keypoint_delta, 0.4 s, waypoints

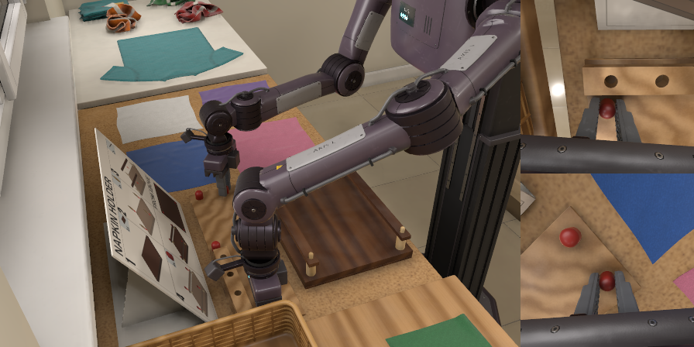R -134 793 1050, 1 100 0, 28 0 96, 19. L -33 794 652, 0 100 0, -23 0 97, 19. Base. Camera 814, -3 58 81, 100 5 0

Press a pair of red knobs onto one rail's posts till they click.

R523436504504501517494501481 L527430515504500481495500519 B500500500
